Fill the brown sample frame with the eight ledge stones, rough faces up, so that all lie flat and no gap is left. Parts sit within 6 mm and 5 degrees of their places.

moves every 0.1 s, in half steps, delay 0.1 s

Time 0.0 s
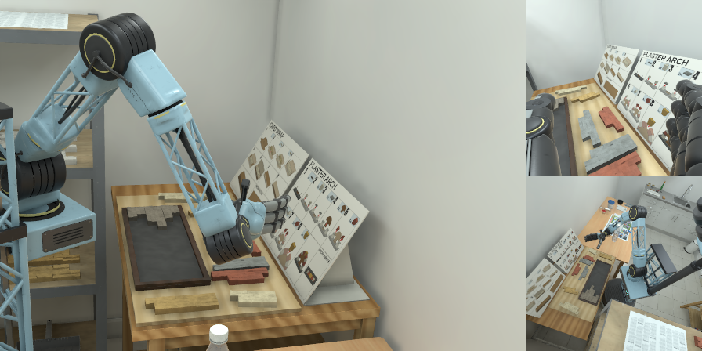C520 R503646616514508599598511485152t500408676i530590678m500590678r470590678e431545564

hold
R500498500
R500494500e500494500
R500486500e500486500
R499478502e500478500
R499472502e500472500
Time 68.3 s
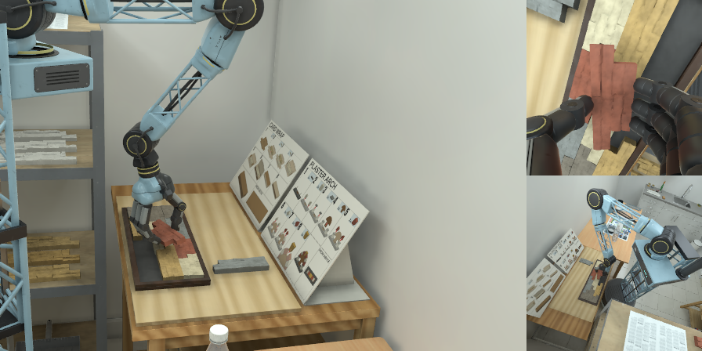C520 R440688655520598505416520449049t500461675i530533678m500533678r470533678e487523627

R426528539503542518500e503566503
R458520524501524511500t500519496r500490498e500544500
R484508510e503516497
Re501498496
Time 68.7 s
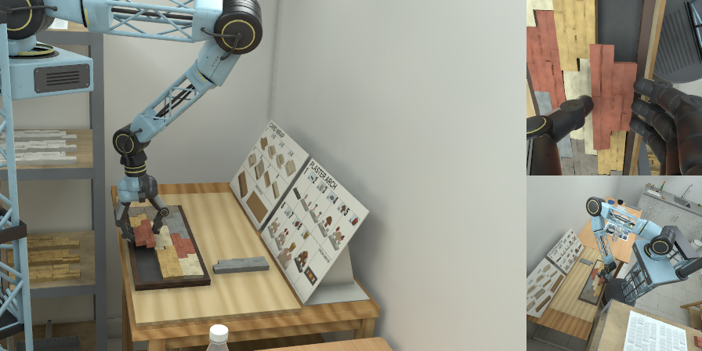C520 R427692662511599502404511474049t500460675i530533678m500533678r470533678e488536628

R500500500502498501500
hold
hold
R503508497
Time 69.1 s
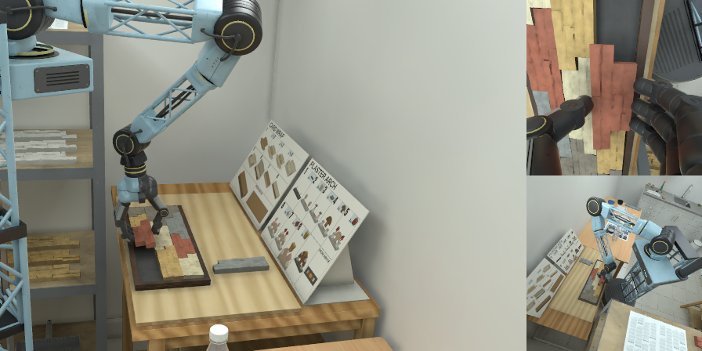C520 R427693662510599503404511473049t500460675i530532678m500533678r470533678e488537627

R506518496
R505524497500502500500t500518496i500490498
R502520501
R494512504
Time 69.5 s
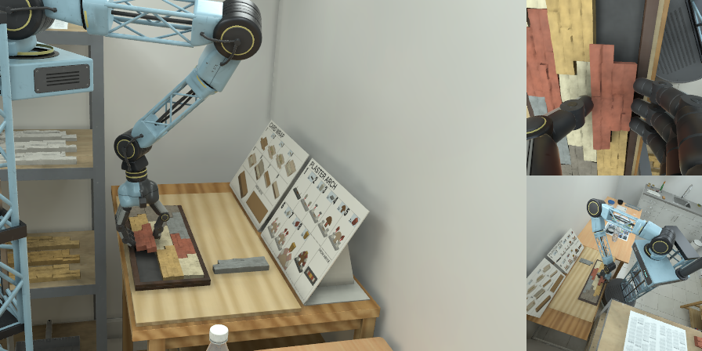C520 R428696661510599503404510474049t500460675i530533678m500533678r470533678e488539626

R492504506
R494500504
hold
hold
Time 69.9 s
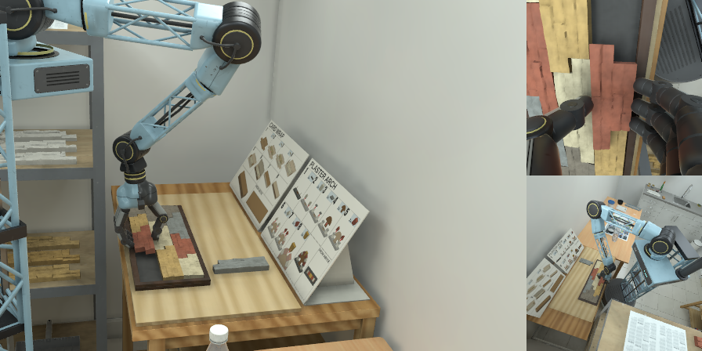C520 R427698662510599503404511474049t500460675i530533678m500533678r470533678e488542627

Rt500514497i500493498m500492498r500493498
R499498502t500505499i500497499m500497499r500498499
Rt500499500i500501500m500501500r500501500
hold
Rt500499500i500501500m500501500r500501500
Ri500501500m500501500
Rt500498500i500503500m500503500r500503500
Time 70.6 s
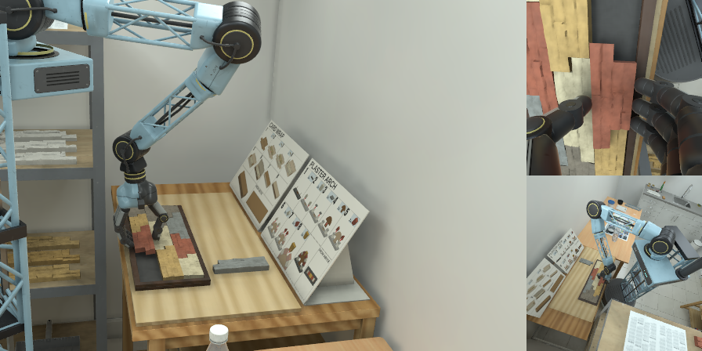C520 R427697662510599503404511474053t500458676i530534678m500534678r470535678e488542627

Ri500505500m500505500r500505500
Rt500499500i500505500m500505500
Rt500501500
R503496499500498500500t500499500i500503500m500503500r500503500
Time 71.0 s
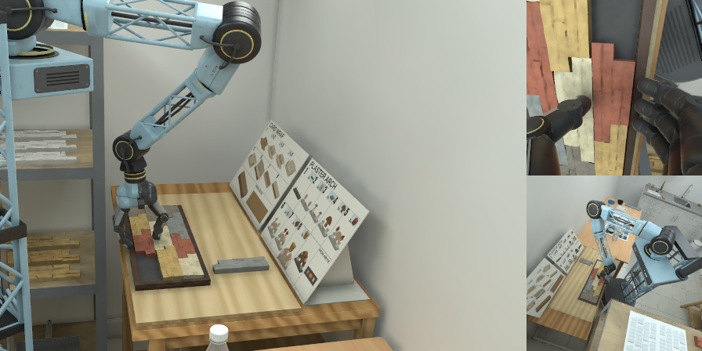C520 R427697663510599503404511474059t500457676i530539678m500539678r470539678e488542627

R515474494499490496500t500498500i500504500m500504500r500504500e501464511
R535454490501478492500e498434512
R569456483501456484500t500498500e498418514
R601472474501438477500e496418513
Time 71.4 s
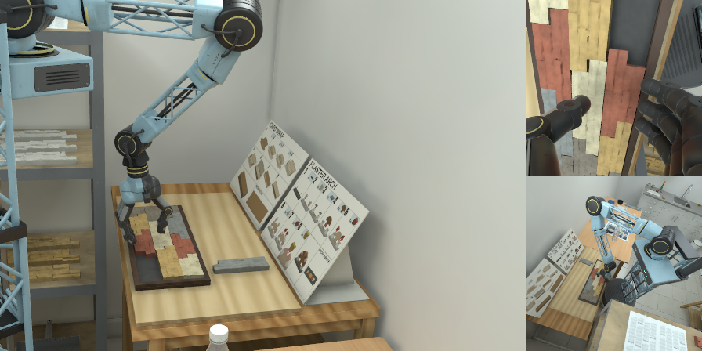C520 R432691661514599504408515463064t500456676i530543678m500543678r470543678e488535628

R617484469495430475500
R621488470490428478500
R623494471483428482500
R626498470479428487500e480436567
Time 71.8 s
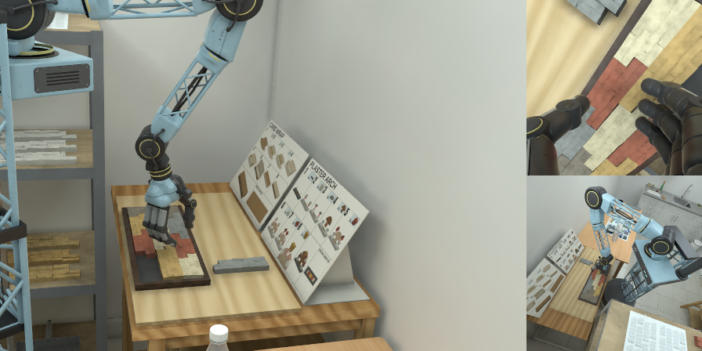C520 R460688654527596511447524418065t500455676i530543678m500543678r470543678e486515635

R625504472475428498500e478444568
R623508473474430508500e479454556
R614510474477436518500
R604512477480442523500
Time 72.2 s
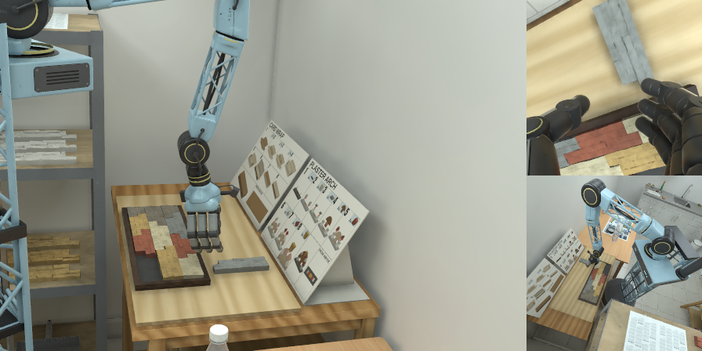C520 R482689649521598507489510401065t500455676i530543678m500543678r470543678e482507644

R591516479483448526500
R577526483487456525500
R552522488492470518500
R525512494
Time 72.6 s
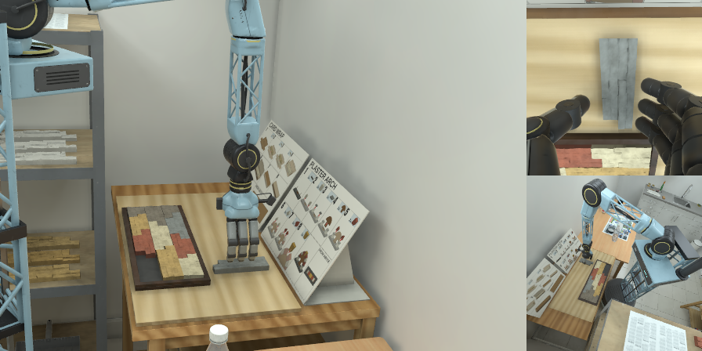C520 R500693645502600501524500403065t500455676i530543678m500543678r470543678e483508641

hold
R497498501501500498500
hold
R500500500
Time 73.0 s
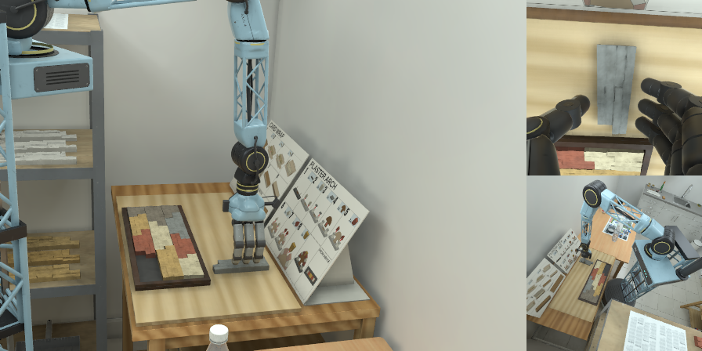C520 R501694644500600500527500404065t500455676i530543678m500543678r470543678e484510640

R499512502
R497530501
R498542499t500504500i500496500m500496500r500496500
R500542500t500507500i500493500m500493500r500493500
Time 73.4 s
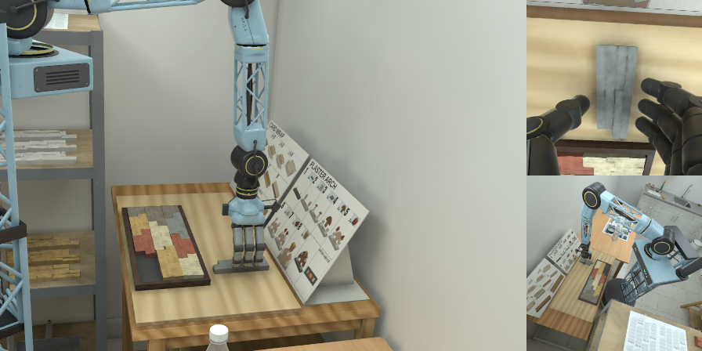C520 R501698644500600500527500404065t500455676i530543678m500543678r470543678e484513640

R500528500t500505500i500495500m500495500r500495500
R498514499t500505500i500495500m500495500r500495500
Rt500505500i500495500m500495500r500495500
Rt500503500i500499500m500499500r500499500
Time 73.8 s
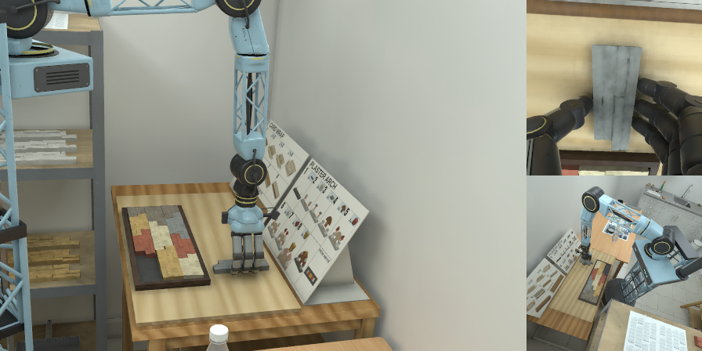C520 R501703644500600500527500404054t500460676i530537678m500537678r470537678e485519640

Rt500513497i500494499m500494499r500494499
Rt500524493i500489497m500489497r500489497
Rt500527492i500486497m500486497r500486497
Ri500485497m500485497r500485497
Rt500524493i500486497m500486497r500486497
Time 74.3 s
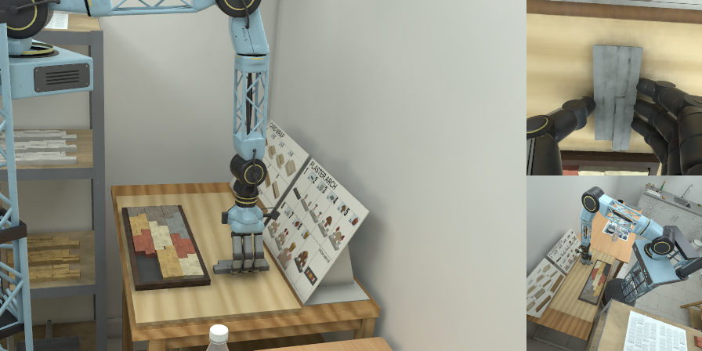C520 R501703644500600500527500404049t500463675i530536678m500536678r470536678e485519641

R499480502t500523493
R496446501501504498500t500522494i500487498m500487498
R477428494503518490500t500520495i500488498m500488498r500488498
R442434485507538479500
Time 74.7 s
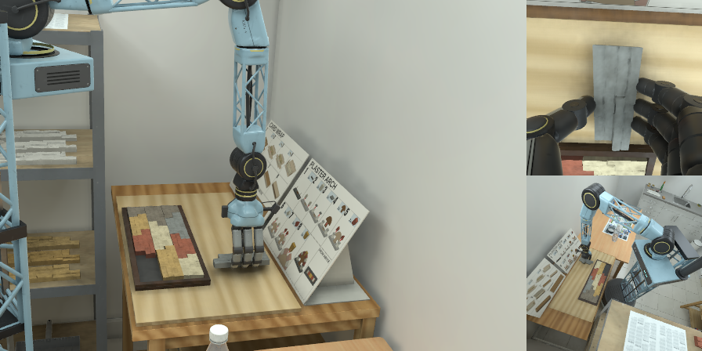C520 R501696644502600500525500403049t500463675i530536678m500535678r470535678e485514641

R416448479511554472500e486452512
R405462475516562471500t500519495i500489498m500489498r500489498
R399476475517566474500
R394486470518570483500
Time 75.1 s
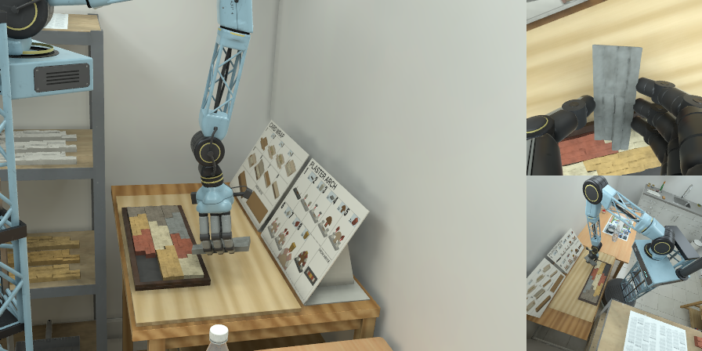C520 R484686640522598505486508401049t500463675i530535678m500535678r470535678e482503641

R388494470521574492500m500490498e522544400
R383504470522576503500t500518496i500490498r500490498
R385510471521578513500
R389516472518576521500
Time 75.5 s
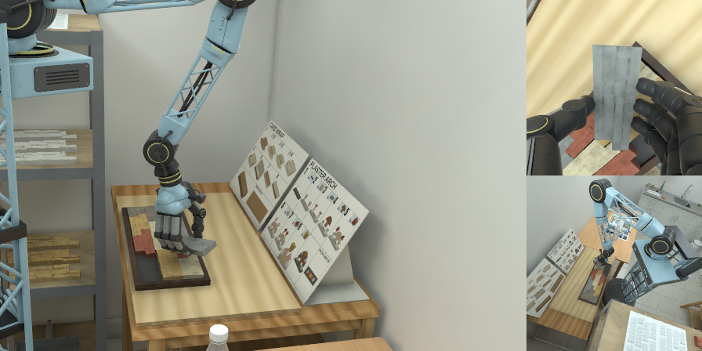C520 R461685634527596504438521425049t500463676i530535678m500535678r470535678e486511623

R395522474515572524500e499556380
R410530479511562525500
R432532484506548521500
R463520490504526514500
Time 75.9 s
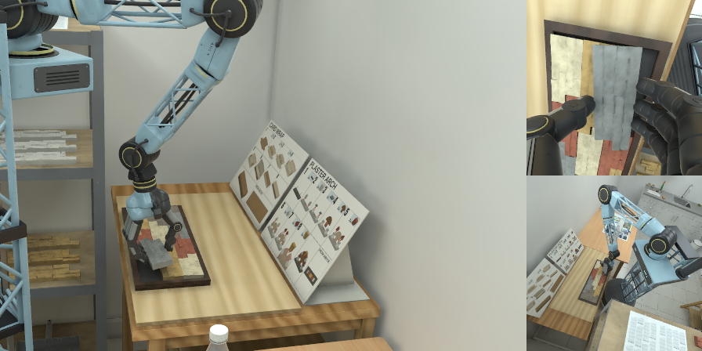C520 R440690629514599503407514466049t500463676i530535678m500535678r470535678e486524598

Rt500517496m500491498
R500500500
hold
R500502500r500491498
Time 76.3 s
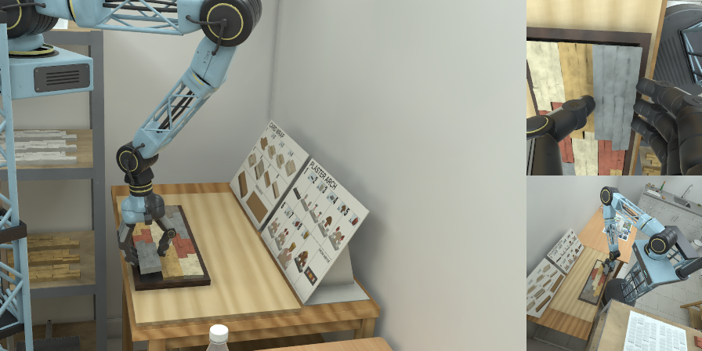C520 R437692628510599504404511473049t500463676i530535678m500535678r470535678e485528592

R498510499
R498520499499500502500
R498524499
R499520502
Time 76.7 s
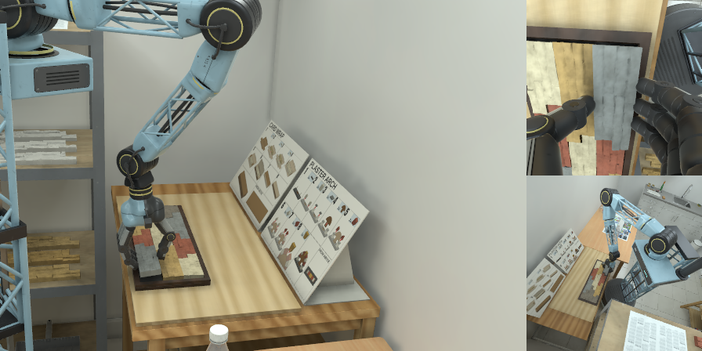C520 R437695628509600504404510473049t500463676i530535678m500535678r470535678e486530592

R501512504
R502502507
R502500507
hold
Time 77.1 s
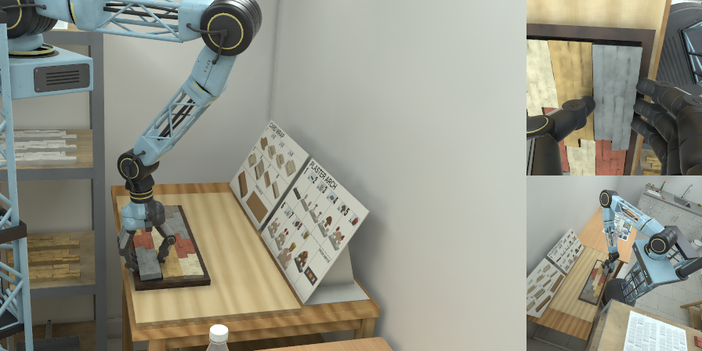C520 R437697629509600503404510473049t500463676i530535678m500535678r470535678e486533593

hold
Rt500512498i500493499m500493499r500493499
R501498503t500503500i500498500m500498500r500498500
Rt500499500i500501500m500501500r500501500
hold
Ri500501500m500501500r500501500
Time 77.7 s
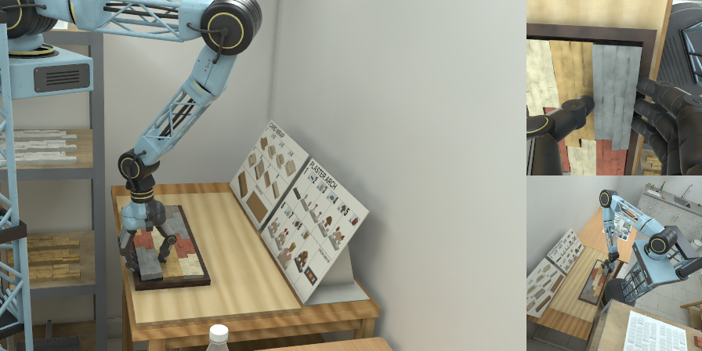C520 R437697629509600503404510473052t500461676i530536678m500536678r470536678e486532593

Rt500500499i500501500m500501500r500501500
Rt500497500i500503500m500503500r500503500
hold
hold
hold
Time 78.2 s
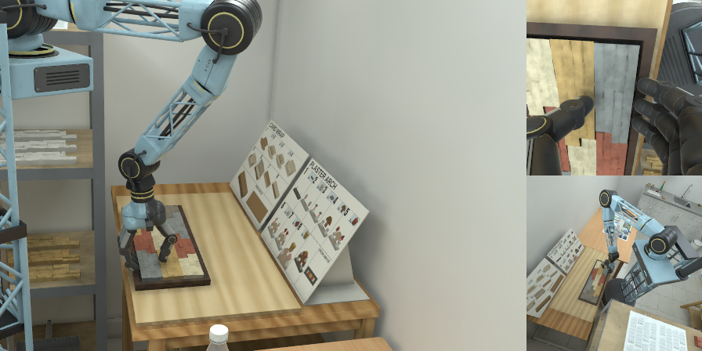C520 R437697629509600503404510473057t500459676i530539678m500539678r470539678e486532593

R498472499t500498500i500501500m500501500r500501500
R501442498t500495500i500505500m500505500r500505500e498438508
R512426489499500496500t500492500i500508500m500508500r500508500e494418500
R522424478497500491500t500490500i500510500m500510500r500510500
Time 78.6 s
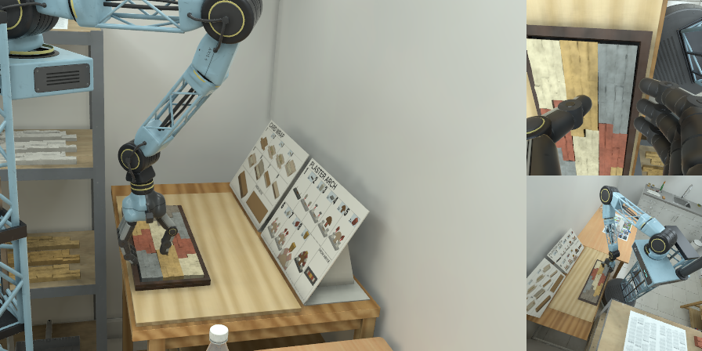C520 R437689629509599503404510473063t500456676i530542678m500542678r470542678e486526594

R535422465496500488500
R542424457496500486500
R547426452497500484500
R550428451495502482500
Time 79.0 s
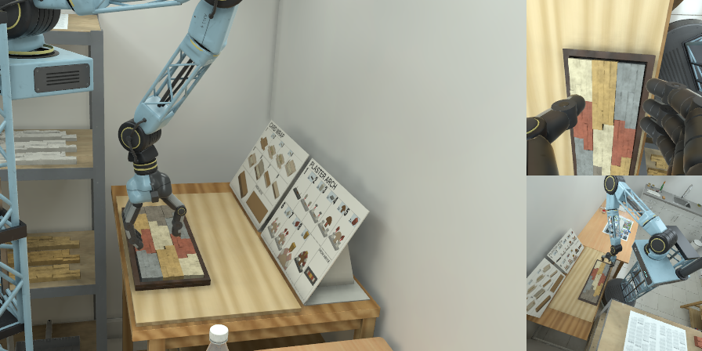C520 R445673621518598501406518472079t500448676i530550678m500550678r470550678e482508590

R547434452495502484500
R538444460496500486500e470432482
R523466476
hold
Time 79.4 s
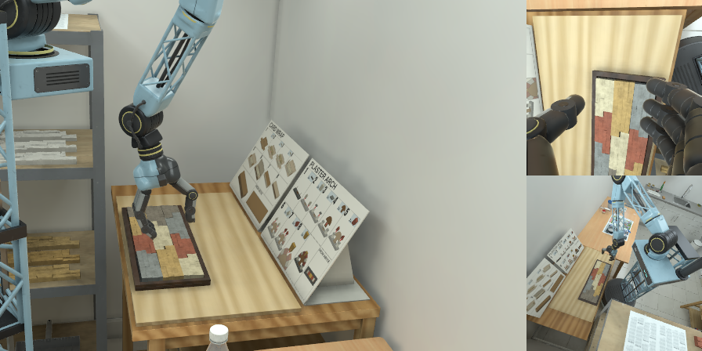C520 R454660612529596498408527472079t500448676i530550678m500550678r470550678e475491584

hold
hold
R500500500
hold
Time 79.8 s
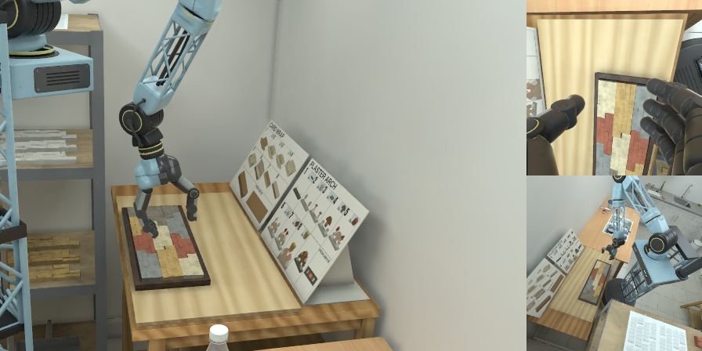C520 R455660611529596498408527472079t500448676i530550678m500550678r470550678e474489583

hold
hold
hold
hold
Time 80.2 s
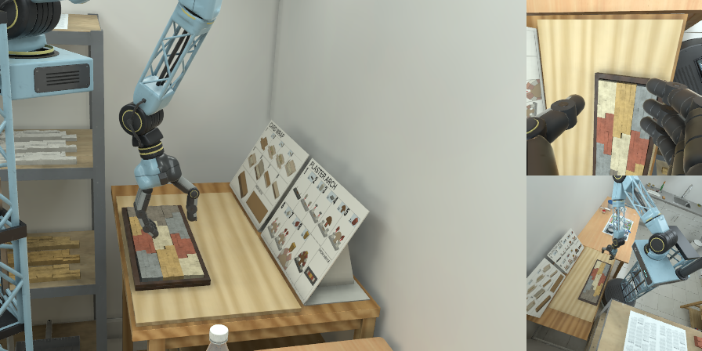C520 R455660611529596498408527472079t500448676i530550678m500550678r470550678e474489583

hold
hold
hold
hold
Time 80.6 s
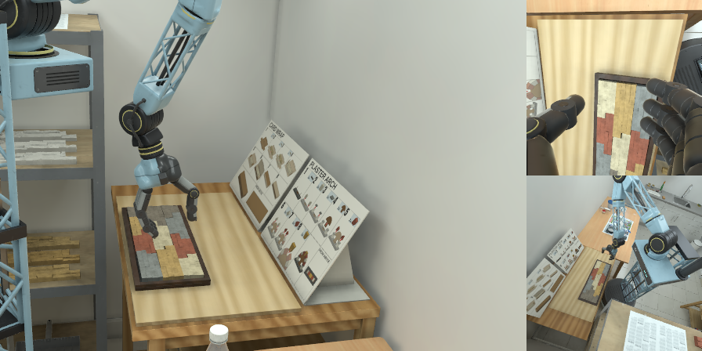C520 R455660611529596498408527472079t500448676i530550678m500550678r470550678e474489583

done
